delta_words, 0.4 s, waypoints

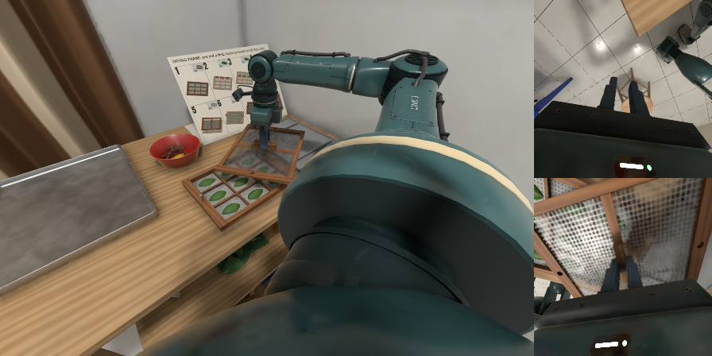R -5 330 524, 1 100 0, 27 0 96, 13. L -474 299 -150, 1 100 -1, 100 -1 -10, 22. Base. Head -56 42. Camera 411, 0 67 74, 100 0 0

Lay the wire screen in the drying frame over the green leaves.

R left 49 near 65 cw 25 close 13 L right 0 tipaway 0 B500500500
